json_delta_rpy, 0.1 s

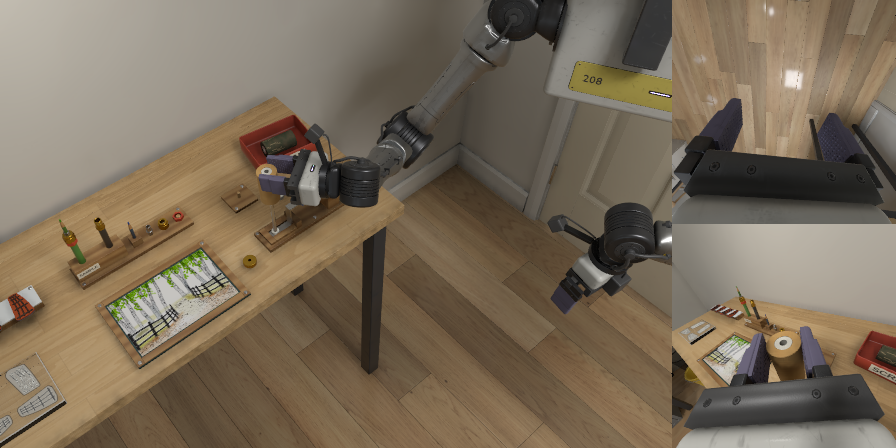R 455 -583 194, 14 -99 -7, -99 -14 1, 39. L 445 14 104, 3 -16 -99, -82 56 -11, 94. Base. Camera 1200 -133 1108, -58 -25 -78, -37 93 -2

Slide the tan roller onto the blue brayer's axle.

{"right": {"position": {"x": -0.2, "y": 0.5, "z": -2.3}, "grip": 0.31}}
